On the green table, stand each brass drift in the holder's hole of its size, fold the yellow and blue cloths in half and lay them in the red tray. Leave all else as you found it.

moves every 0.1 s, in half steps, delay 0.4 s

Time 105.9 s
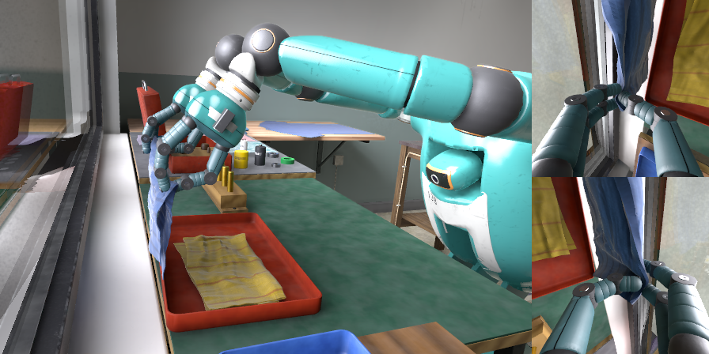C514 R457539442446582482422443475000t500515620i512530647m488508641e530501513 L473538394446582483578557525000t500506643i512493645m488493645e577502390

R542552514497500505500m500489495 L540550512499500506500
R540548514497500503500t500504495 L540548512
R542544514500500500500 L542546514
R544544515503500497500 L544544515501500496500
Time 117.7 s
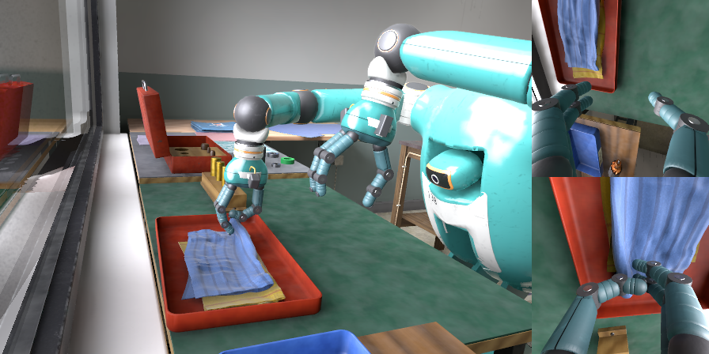C514 R496576453495600498405495469000t500520614i512524647m488524646e527517523 L540542410475597492592526530080t500549645i512452647m488452647e606498361

R531496510
R531486510t500500502
R526468511500500502500
R522448510499500506500
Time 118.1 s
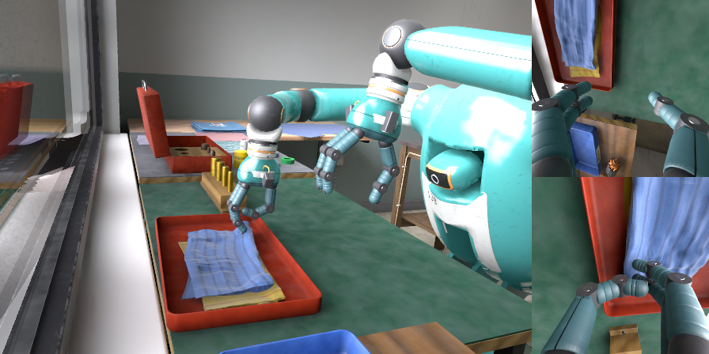C514 R503576455495600498405494469000t500520611i512524647m488524646e526516528 L541541410476597492592525530080t500549645i512452647m488452647e606497361

R524436510498500508500t500500498
R530430513498500508500
R536428519498500510500
R543426525498500510500t500500499e502456527
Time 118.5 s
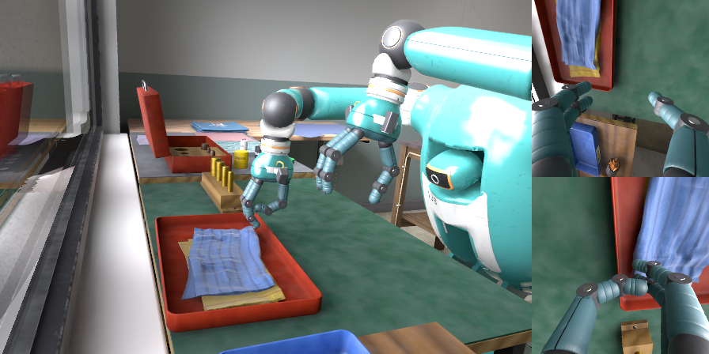C514 R509572457494600498405494469000t500520613i512524647m488524646e526515532 L541541410476597492592525530080t500549645i512452647m488452647e606497361

R541430527498500510500e503454528
R535440523498500508500
R525460516499500504500
R515478508500500502500t500500501
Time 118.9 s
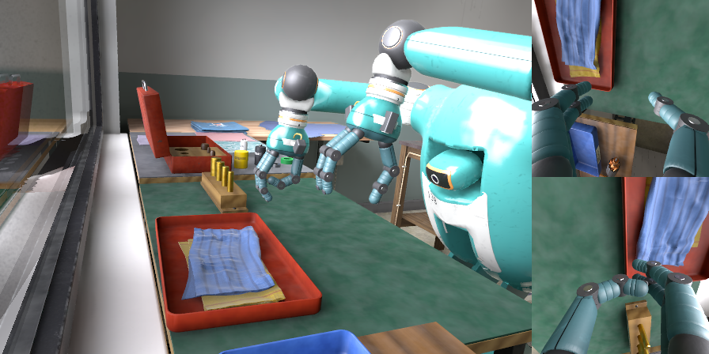C514 R515557460487599496406487470000t500520611i512524647m488524646e526508537 L541541410476597493592525530080t500549645i512452647m488452647e606497361

R505490503t500500502
hold
Rt500500502
Rt500500501
